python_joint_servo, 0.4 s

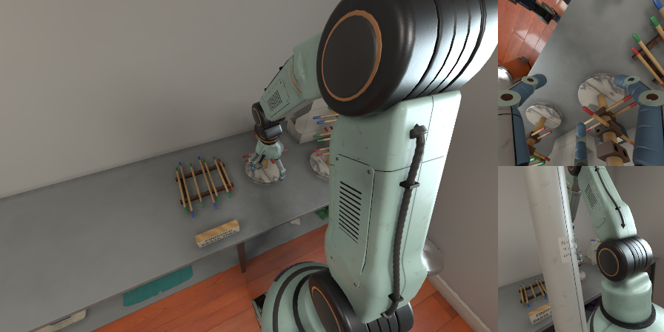R joints 5 17 116 -10 42 -9, 426 -63 221, 1 -12 -99, 98 20 -2, 111, tips 0 -65 146, 55 32 147, -54 31 146. Torso joints 319. Base. Head -22 50. Camera 39 181 766, 59 -24 -77, -38 -93 0
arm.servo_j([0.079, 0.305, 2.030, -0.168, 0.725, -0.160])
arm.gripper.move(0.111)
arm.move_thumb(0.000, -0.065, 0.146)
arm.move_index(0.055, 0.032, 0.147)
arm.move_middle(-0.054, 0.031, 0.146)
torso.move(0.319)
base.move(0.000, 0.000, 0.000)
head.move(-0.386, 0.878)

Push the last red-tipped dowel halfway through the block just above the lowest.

arm.servo_j([-0.016, 0.203, 2.118, -0.066, 0.745, -0.431])
arm.gripper.move(0.080)
arm.move_thumb(0.000, -0.054, 0.146)
arm.move_index(0.039, 0.022, 0.147)
arm.move_middle(-0.037, 0.022, 0.145)
